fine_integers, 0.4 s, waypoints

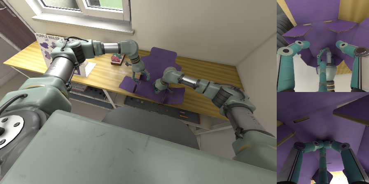R 520 -19 13, 11 23 -97, -58 80 12, 0, tips 0 -6 141, 4 6 142, -8 4 144. L 525 104 123, -2 -32 -95, 96 25 -11, 74, tips 0 45 147, 39 -23 147, -39 -22 147. Base. Head 15 59. Camera 88 17 660, 49 13 -86, 26 -97 0
51959,-1890,1289,-8897,28154,2752,0,0,-596,14051,439,554,14169,-778,396,14389,52511,10421,12306,17841,23356,-3988,7424,0,4541,14675,3902,-2307,14654,-3878,-2208,14671,0,0,0,2615,10317

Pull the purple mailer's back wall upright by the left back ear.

51441,-1653,-218,-8930,28277,2845,0,0,-817,14347,344,227,14172,-256,168,14095,54368,11738,12349,14809,26810,-3026,7427,0,4561,14672,3913,-2303,14652,-3897,-2211,14669,3,-2,-3,2595,10319
